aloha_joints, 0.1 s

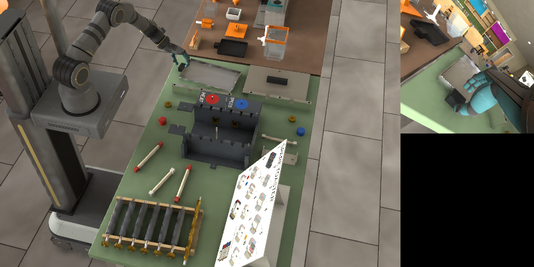R joints -73 62 3 80 -67 56 132, 318 443 37, 19 -3 -98, 97 -14 19, 39, tips 13 14 105, 18 65 105, 3 66 105. Torso joints 588. Base. Camera 862 -1069 1458, -19 61 -77, 96 26 -3
[-1.274, 1.074, 0.055, 1.399, -1.178, 0.985, 2.302, 0.49, 0.013, 0.014, 0.105, 0.018, 0.065, 0.105, 0.003, 0.066, 0.105, 0.588, 0.000, 0.000, 0.000]

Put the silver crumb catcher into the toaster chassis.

[-1.281, 1.134, 0.045, 1.360, -1.190, 0.968, 2.323, 0.49, 0.013, 0.013, 0.105, 0.018, 0.065, 0.105, 0.004, 0.066, 0.105, 0.588, 0.000, 0.000, 0.001]
